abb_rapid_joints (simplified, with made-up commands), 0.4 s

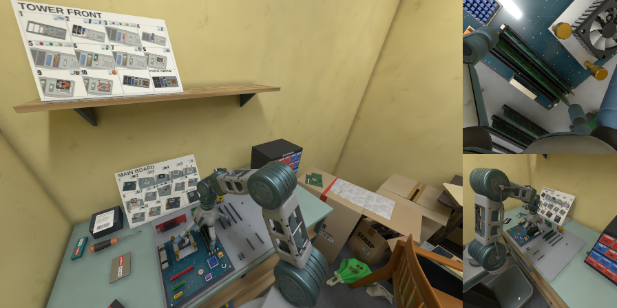R joints 71 -87 20 107 -12 50 25, 467 -1 82, 0 14 -99, 100 1 0, 130, tips 0 -75 160, 126 0 136, 0 74 158, -126 0 136. Torso joints 590. Base. Camera 19 118 739, 76 -44 -48, -50 -87 0
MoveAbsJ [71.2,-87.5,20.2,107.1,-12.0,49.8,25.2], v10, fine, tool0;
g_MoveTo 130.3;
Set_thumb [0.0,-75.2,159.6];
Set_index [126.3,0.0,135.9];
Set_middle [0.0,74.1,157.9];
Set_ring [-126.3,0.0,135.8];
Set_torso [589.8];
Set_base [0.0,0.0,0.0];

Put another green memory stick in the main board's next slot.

MoveAbsJ [70.8,-88.1,21.0,107.7,-10.2,49.0,23.7], v30, fine, tool0;
g_MoveTo 115.2;
Set_thumb [0.0,-72.4,159.3];
Set_index [125.9,0.0,135.6];
Set_middle [0.0,70.2,158.3];
Set_ring [-125.5,0.0,135.8];
